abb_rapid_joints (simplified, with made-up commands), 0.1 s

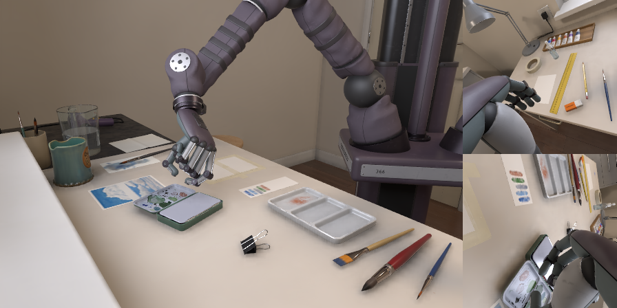R joints 50 19 -9 99 -139 -46 16, 484 -636 38, 34 -40 -85, 47 85 -21, 12, tips 15 22 122, 16 62 123, 6 35 80, -9 33 71, -22 31 63. L joints -12 23 23 92 124 -55 -125, 564 -28 205, 0 0 -100, -100 0 0, 114, tips 15 24 137, 21 -109 141, 4 -109 141, -13 -110 136, -28 -111 118. Torso joints 358. Camera 1138 -419 338, -93 -15 -33, -16 99 0
T_ROB_R: MoveAbsJ [50.1,18.6,-9.3,99.3,-138.8,-45.6,16.4], v10, fine, tool0;
T_ROB_R: g_MoveTo 11.5;
T_ROB_R: Set_thumb [15.1,21.7,121.8];
T_ROB_R: Set_index [15.6,61.9,123.1];
T_ROB_R: Set_middle [6.4,34.5,79.6];
T_ROB_R: Set_ring [-8.6,32.5,70.5];
T_ROB_R: Set_little [-22.1,31.4,62.7];
T_ROB_L: MoveAbsJ [-12.3,23.3,23.4,92.0,124.2,-54.7,-125.3], v10, fine, tool0;
T_ROB_L: g_MoveTo 114.2;
T_ROB_L: Set_thumb [15.0,24.4,137.4];
T_ROB_L: Set_index [21.1,-109.2,140.6];
T_ROB_L: Set_middle [4.0,-109.3,140.5];
T_ROB_L: Set_ring [-12.6,-110.0,135.9];
T_ROB_L: Set_little [-28.1,-111.1,118.1];
Set_torso [358.1];

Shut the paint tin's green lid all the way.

T_ROB_R: MoveAbsJ [57.8,24.6,-8.8,90.3,-131.5,-60.8,12.8], v400, fine, tool0;
T_ROB_R: g_MoveTo 11.3;
T_ROB_R: Set_thumb [15.1,17.7,120.8];
T_ROB_R: Set_index [16.6,58.9,121.1];
T_ROB_R: Set_middle [6.4,34.7,79.2];
T_ROB_R: Set_ring [-8.6,32.5,69.5];
T_ROB_R: Set_little [-22.1,32.1,63.1];
